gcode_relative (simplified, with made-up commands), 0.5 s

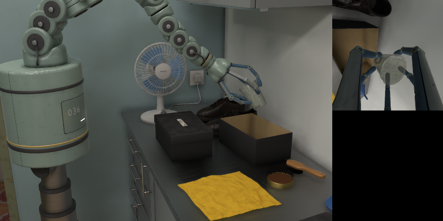R 668 389 207, 73 34 -59, 67 -21 71, 63, tips 0 -38 191, 38 -12 191, 23 32 191, -21 29 191, -41 -13 191. Camera 1011 -1049 608, -42 85 -30, 90 43 -3

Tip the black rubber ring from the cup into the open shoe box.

G91 G1 X5.7 Y2.8 Z-1.7 A-2.1 B-1.8 C2.8 S49.0
M100 (middle) 0.0 0.0 1.0
M100 (ring) 0.0 -1.0 0.7
